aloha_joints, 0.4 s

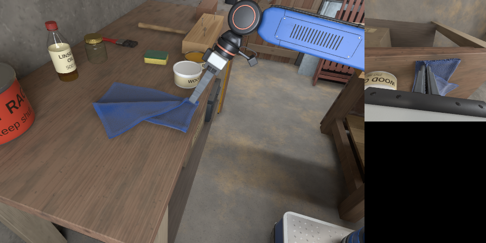R joints -82 24 62 20 74 -6, 305 788 936, -27 38 -89, -95 2 30, 3. Camera -265 672 1371, 71 18 -68, 30 -95 5
[-1.428, 0.425, 1.079, 0.341, 1.290, -0.099, 0.03]

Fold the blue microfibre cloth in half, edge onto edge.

[-1.420, 0.429, 1.069, 0.344, 1.300, -0.104, 0.16]
